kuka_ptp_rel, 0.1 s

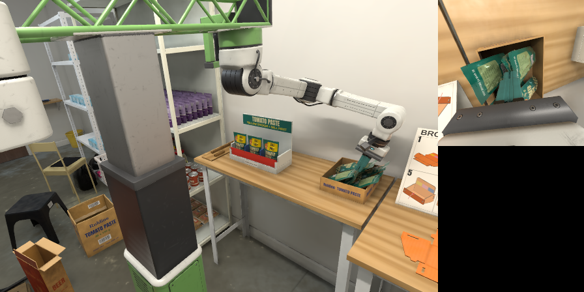R joints 6 75 100 82 -76 -98 -89, 654 -317 122, 1 34 -94, 3 94 34, 2. Torso joints 564. Base. Camera -354 -544 631, 65 66 -38, 68 -73 -9

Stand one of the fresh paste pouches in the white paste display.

PTP_REL {A1 -2.53, A2 1.00, A3 0.46, A4 3.24, A5 -0.64, A6 0.92, A7 -0.58}
GRIP(4.4)
